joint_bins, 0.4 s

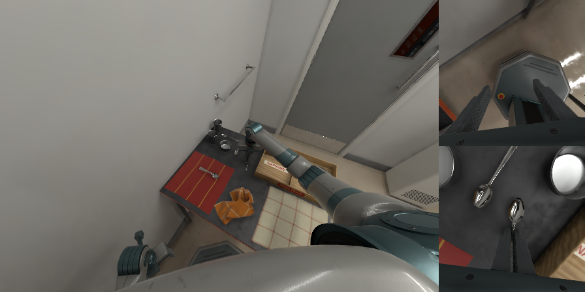R joints 32 29 -37 83 41 -95 42, 607 -294 816, 0 0 -100, -25 -97 0, 6. L joints -34 5 -6 133 3 -100 34, 195 222 776, -1 -3 -100, 44 -90 2, 83. Torso joints 869. Base. Head -12 50. Camera 128 -17 1590, 62 -13 -77, -21 -98 0

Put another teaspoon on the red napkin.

129 129 129 135 130 121 131 0 128 128 128 128 128 128 128 165 128 128 128 128 128 128
